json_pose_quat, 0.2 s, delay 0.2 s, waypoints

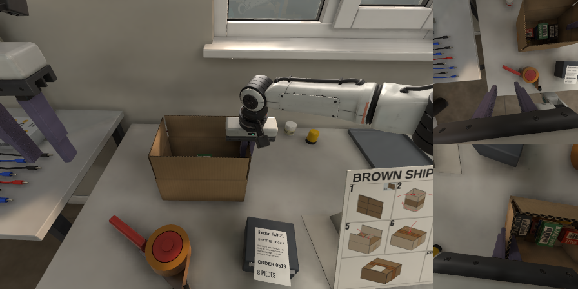R 590 -89 106, 18 0 -98, 2 100 0, 3. L 389 279 336, 0 0 -100, 2 -100 0, 49. Base. Head 0 43. Camera 153 0 575, 73 0 -68, 0 -100 0
{"right": {"position": [0.590, -0.089, 0.106], "rotation": [0.088, 0.008, 0.996, -0.001], "gripper": 0.003}, "left": {"position": [0.389, 0.279, 0.336], "rotation": [0.000, -1.000, -0.009, -0.001], "gripper": 0.049}, "base": [0.000, 0.000, 0.000], "head": [0.000, 0.750]}

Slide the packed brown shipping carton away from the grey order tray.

{"right": {"position": [0.588, -0.060, 0.107], "rotation": [0.088, 0.003, 0.996, -0.001], "gripper": 0.035}, "left": {"rotation": [-0.002, -1.000, -0.009, -0.004]}, "head": [-0.010, 0.749]}
